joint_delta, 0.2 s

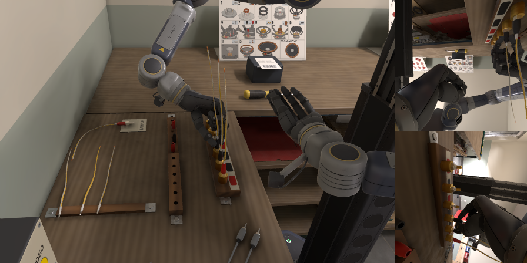R joints 29 83 -123 80 -30 79 -8, 314 -43 64, -22 75 -62, -96 -29 -1, 0, tips 14 35 124, 16 57 125, 7 44 71, -10 40 62, -21 39 56. L joints -42 -46 20 127 106 -65 119, 202 -14 196, 34 -82 46, 48 57 66, 0, tips 15 -41 123, 22 -51 126, 4 -50 125, -12 -51 122, -27 -53 109. Torso joints 628. Base. Camera 466 542 493, -14 -82 -56, -99 15 3

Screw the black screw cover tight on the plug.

R655501471652530281577501t503509497i502492497m500500497r500500498l501501499 L499500501503500501503500t500498499i499503499m500501500r500500500l500500500 T498 B500500500
